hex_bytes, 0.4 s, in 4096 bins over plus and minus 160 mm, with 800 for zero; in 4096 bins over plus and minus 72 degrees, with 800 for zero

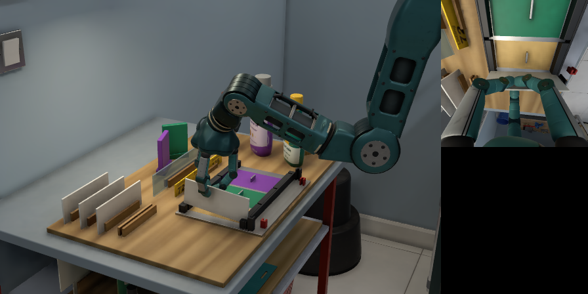R -21 579 1165, -11 99 -2, 55 5 -83, 1, tips 0 -8 149, 6 4 148, -10 6 150. Base. Camera 1519, 0 38 92, 100 0 0

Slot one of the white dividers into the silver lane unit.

7F07D988E7C6826804FFF8008067F87F68027FF80A7F57F6800800800
